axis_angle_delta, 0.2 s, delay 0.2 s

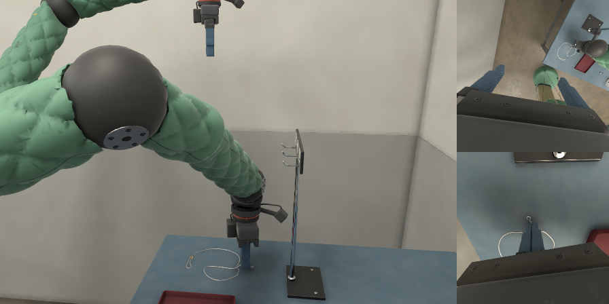R 772 126 23, 0 0 -100, 3 -100 0, 1. L 696 438 515, 0 0 -100, 0 -100 0, 110. Camera 677 -707 558, 6 96 -29, 100 -6 0

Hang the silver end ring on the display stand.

right position: -0.1 0.1 3.6; rotation: 0.34 -0.47 0.81 0.1; gripper: 0.3
left position: -0.1 0.0 0.0; rotation: 0.51 -0.85 0.11 0.1
